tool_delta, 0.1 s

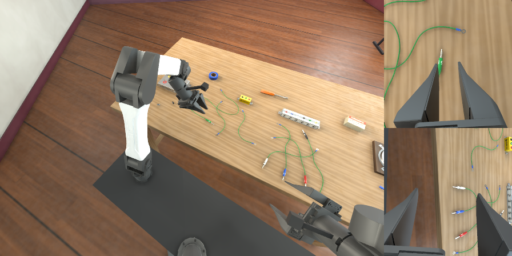R 248 479 78, -18 72 67, 53 -50 69, 75. L 57 575 458, 53 81 -24, -46 5 -88, 26. Camera 692, 0 85 53, 100 0 0

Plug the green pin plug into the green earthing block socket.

R500500500 L496478526490496506500
